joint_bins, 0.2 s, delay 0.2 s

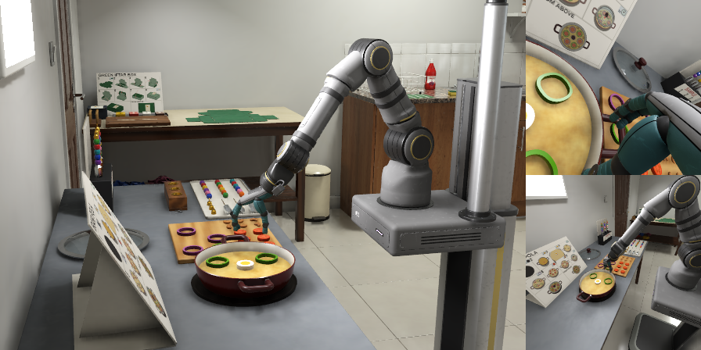R joints -12 23 1 121 -73 27 111, 489 31 912, 0 0 -100, 84 -55 0, 64, tips 13 1 105, 18 77 106, 3 77 105. Torso joints 582. Base. Camera 782 1509 1424, -21 -95 -24, -98 21 0

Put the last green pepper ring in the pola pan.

149 144 123 112 121 98 99 201 128 128 128 128 128 128 128 128 128 128 128 128 128
